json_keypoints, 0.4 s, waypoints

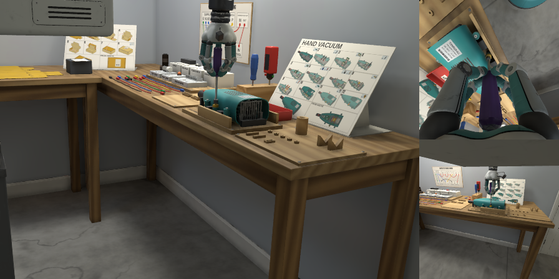R 596 270 1018, 0 5 -100, -12 99 4, 19, tips 0 -19 145, 18 -6 146, 10 14 145, -10 13 144, -16 -5 145. Base. Camera -69 -916 1179, 46 84 -27, 88 -47 4
{"arm": {"points": [595.8, 264.3, 1137.4, 598.8, 250.6, 1016.7, 594.0, 289.1, 1018.4], "thumb": [0.0, -18.8, 145.3], "index": [18.4, -5.7, 145.6], "middle": [10.4, 13.8, 144.8], "ring": [-9.5, 13.1, 144.3], "little": [-15.9, -5.0, 144.8]}, "base": [0.0, 0.0, 0.000]}

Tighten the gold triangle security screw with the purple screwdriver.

{"arm": {"points": [591.9, 266.2, 1137.2, 589.0, 260.0, 1016.8, 602.9, 279.5, 1017.9], "thumb": [1.0, 1.1, 132.9], "index": [-12.5, -4.7, 124.6], "middle": [1.3, -2.3, 134.6], "ring": [-0.7, 0.4, 135.5], "little": [4.1, -2.0, 132.8]}, "base": [-0.1, 0.0, 0.000]}
